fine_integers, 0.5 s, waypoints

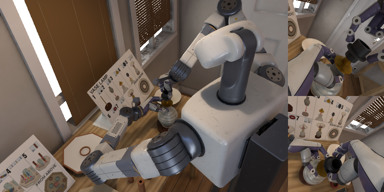R 449 -96 249, 0 -1 -100, 97 -24 0, 46, tips 15 16 125, 24 77 125, 6 77 125, -10 40 62, -21 39 56. L 453 -93 158, -60 -74 -32, -77 63 -1, 36, tips 15 -20 124, 24 -69 125, 6 -73 126, -10 -43 56, -22 -42 51. Base. Camera -247 485 1066, 62 -40 -67, -61 -79 -9
44933,-9628,24855,24716,19313,-112,4645,1493,1592,12451,2372,7725,12534,618,7749,12520,-1005,4002,6185,-2144,3912,5585,45266,-9313,15752,8261,-17528,6036,3584,1470,-2014,12432,2431,-6918,12542,551,-7277,12558,-973,-4325,5589,-2209,-4186,5051,0,0,0

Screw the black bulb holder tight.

44764,-9564,24838,11465,29213,-36,4689,1509,1610,12453,2374,7814,12540,618,7758,12516,-1003,3997,6584,-2134,4006,5844,45290,-9326,15702,8285,-17497,5990,2074,1864,-4508,11735,2309,-5845,12256,466,-5988,12162,-982,-4345,5586,-2146,-4105,5098,-5,2,1
